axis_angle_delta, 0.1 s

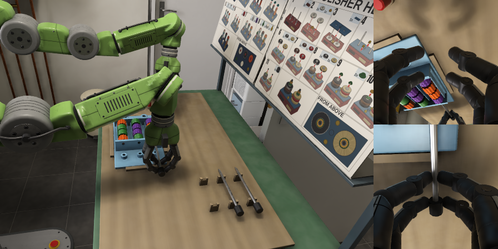R 574 -123 53, 0 0 -100, 100 -1 0, 3, tips 18 -10 146, 18 9 146, -18 15 146, -18 -16 146. L 641 200 110, -10 -24 -97, 92 -39 0, 28, tips 18 22 147, 18 -22 146, -18 -22 147, -18 22 146. Base. Camera 460 -701 582, 25 80 -54, 97 -24 9

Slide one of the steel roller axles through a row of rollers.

right position: 0.0 1.5 0.0; rotation: 0.77 -0.09 0.63 0.1; gripper: 0.0; thumb: 0.0 1.0 -0.5; index: 0.0 -1.5 -0.7; middle: 0.0 -1.2 -0.5; ring: 0.0 1.3 -0.4
left position: 0.0 0.0 0.0; gripper: 2.8; index: 0.0 0.0 0.0; middle: 0.0 0.0 0.0; ring: 0.0 0.0 0.0
base: 0.0 0.0 0.0
